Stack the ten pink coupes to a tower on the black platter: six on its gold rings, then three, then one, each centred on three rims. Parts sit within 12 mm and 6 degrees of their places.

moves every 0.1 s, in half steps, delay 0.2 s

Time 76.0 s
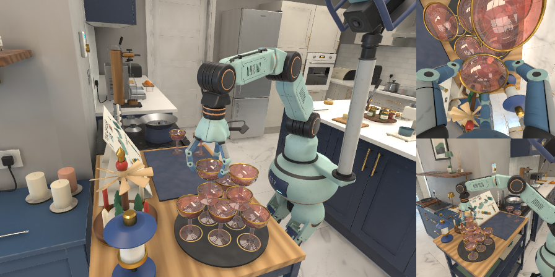C523 R508588406500600500465500406078t500449646i539522646m461522646e568522470

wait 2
Rt500504500i493497499m507497499
Rt500501500i500500501m500500501
Rt500498500i502501500m498501500
Rt500496500i503502500m497502500
Rt500489500i511507499m489506499
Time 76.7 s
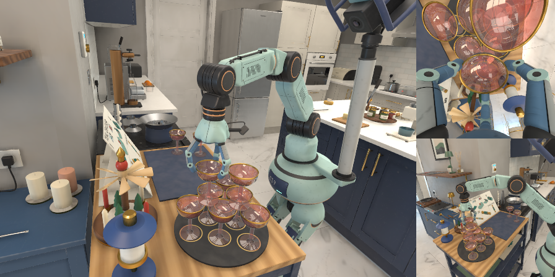C523 R508589406500600500465500406080t500448647i540523647m459523647e568522470

Ri512507500m489507500
Rt500496500i508505500m492505500
Rt500501500
hold
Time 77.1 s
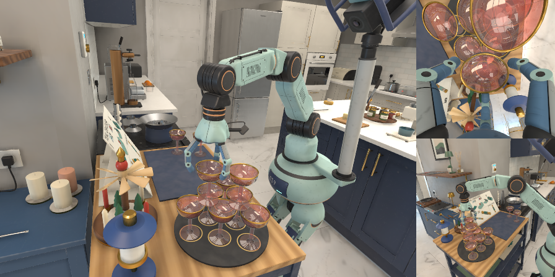C523 R508589406500600500465500406102t500438647i550529647m450529647e568522470

hold
R500490500
R500470500
R499458520
R497460555
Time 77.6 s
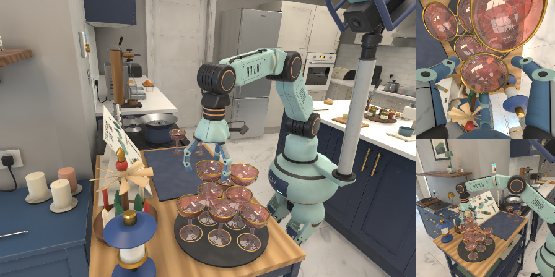C523 R508587406500600500465500406103t500440647i551529647m449529647e568522470

R496470585
R493486603
R494500610502498500500
R494508610502496500500
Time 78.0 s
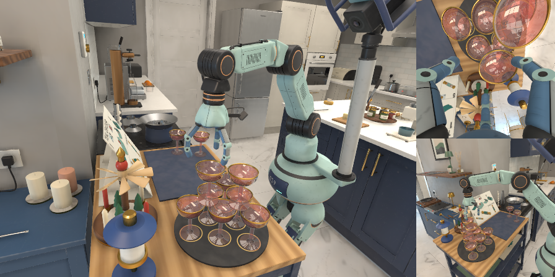C523 R507580419500600500465500406103t500440647i551529647m449529647e572513481

R495512606
R495516606500498498500
R494520608502496499500
R493522605502496500500
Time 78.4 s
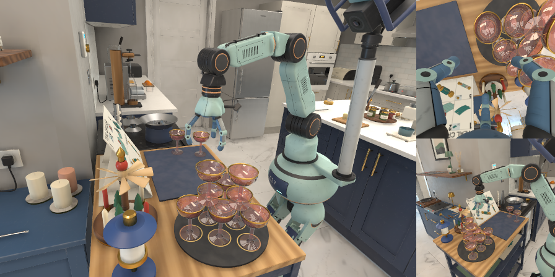C523 R506582443500600500467500406103t500440647i551529647m449530647e578505494

R493524603
R495528606502498500500
R493528603502496500500
R493530605502496500500
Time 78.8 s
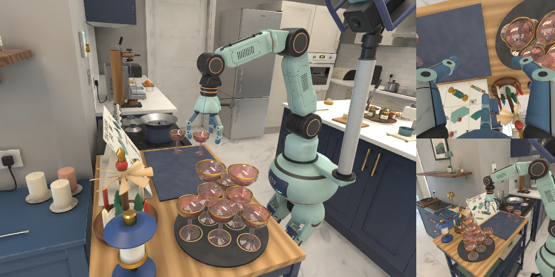C523 R504587466500600499469499405103t500440647i551529647m449530647e582501502

R493532605502496500500
R493534605
R494534601502498500500
R494534601502496500500
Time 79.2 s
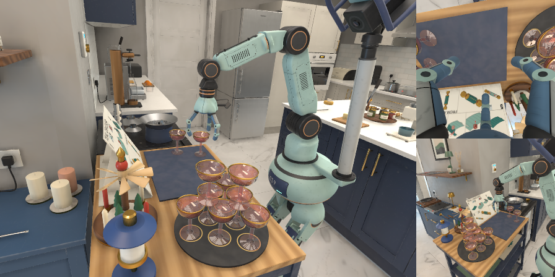C523 R503594489500600499472499404103t500440647i551529647m449530647e583500507

R493534603502496500500
R493534603502496500500
R494534601
R494534599
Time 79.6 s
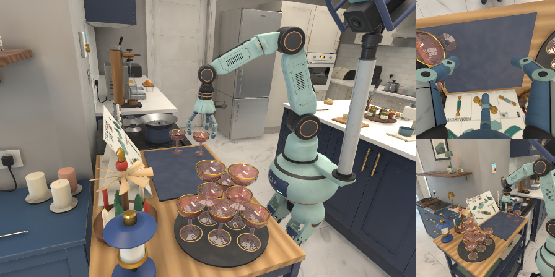C523 R501601512500600499475499403103t500440647i551529647m449530647e580501512

R493532595502498500500
R493530589
R495522571
R497516553
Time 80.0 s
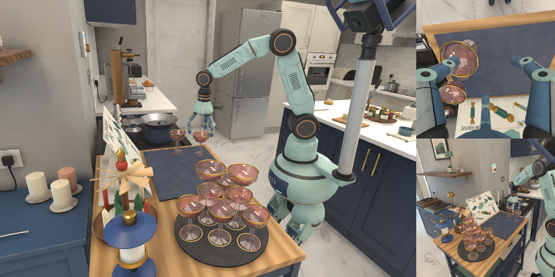C523 R500608533500600499477499403103t500440647i551529647m449530647e574504518

R499510531
R499504514
hold
hold
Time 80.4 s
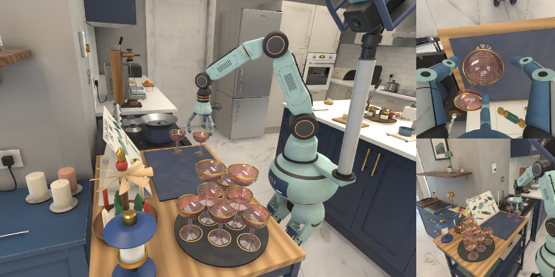C523 R499612543500600499477499403103t500440647i551529647m449530647e572505521

R500500498
hold
hold
R500514498
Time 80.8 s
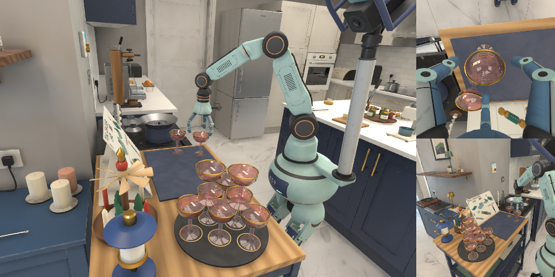C523 R499612543500600500477500403103t500440647i551529647m449530647e572505521

R500530498
R500532498
R500524500
R502512500
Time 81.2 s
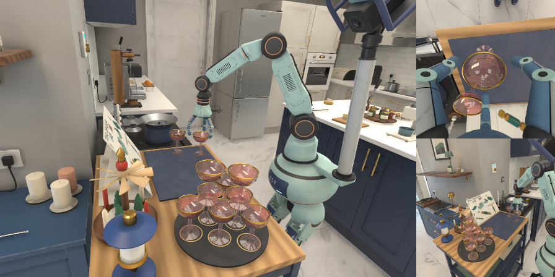C523 R499617543500600500477500403103t500440647i551529647m449530647e570506521

hold
hold
hold
Rt500514500i490495500m510494500
hold
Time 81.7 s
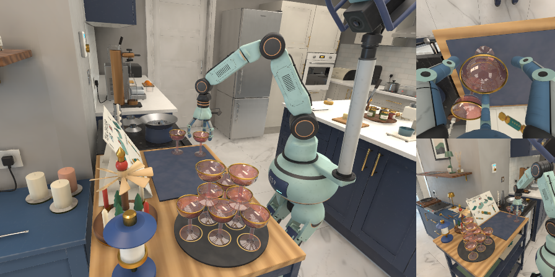C523 R500618543500600500477500403103t500440647i551529647m449530647e569506522

Ri490494500m510494500
Rt500493500i490494500m510494500
Ri494496500m501500500
Rt500498499i496498499m505498499
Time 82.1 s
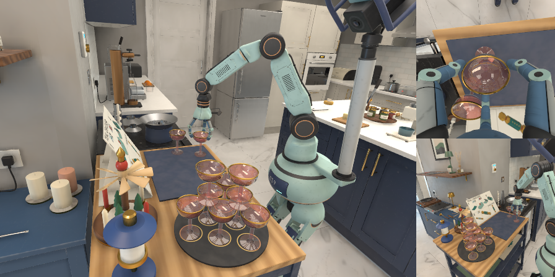C523 R500618543500600500477500403081t500451647i542524647m458524647e569506522

Rt500507499i491496498m510495498
Rt500511499i487494497m515492497
hold
hold
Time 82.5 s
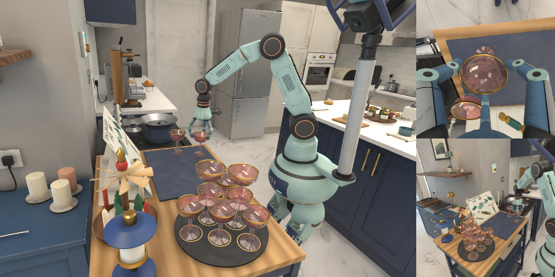C523 R499618543500600500477500403079t500448646i539521646m460522646e569506522

R500490500
R500472498
R502458482
R509454453
R514454427
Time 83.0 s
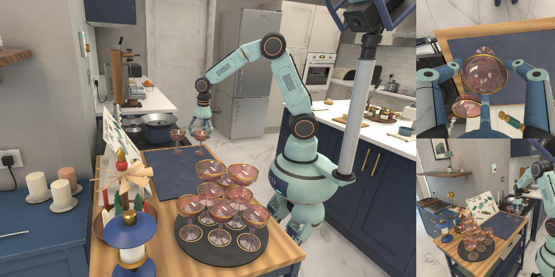C523 R500613542500600500476500403078t500448646i539521646m460522646e572505520

R518460410
R519466404500498500500
R519468406
R519468404498496500500
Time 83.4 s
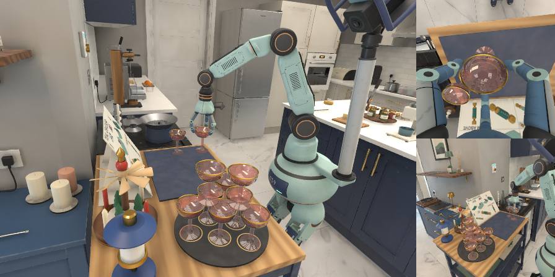C523 R503605526500600501477500403078t500448646i539521646m460522646e581500514

R519468404
R519466404499496498500
R519468406
R517468403498498500500m514494498
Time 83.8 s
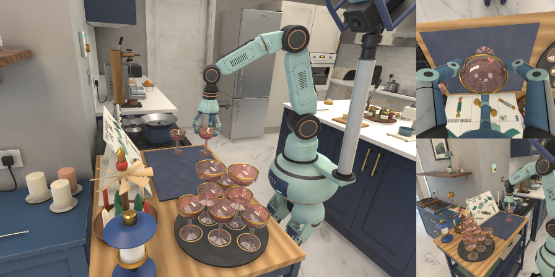C523 R507598505499600501479501402078t500448646i539521646m460522646e587498510

R517470403498498500500
R520470402498496500500
R519472404
R518474401498498500500
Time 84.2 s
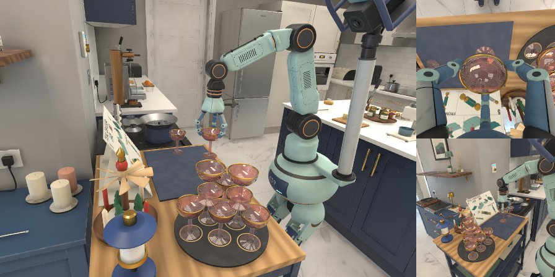C523 R511591484500600501481501402078t500448646i539521646m460522646e590498507

R518476399498496500500
R518480399
R520484400498498500500
R520488402498498500500
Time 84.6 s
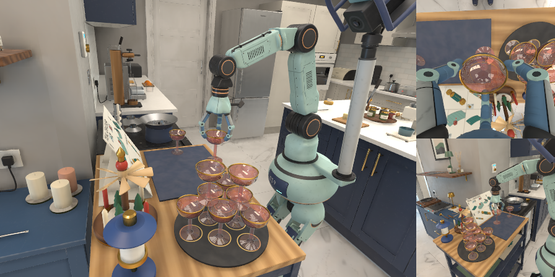C523 R515585462500600501483501401078t500448646i539521646m460522646e589499502

R520490400
R519494406498498500500
R518500418
R514502433
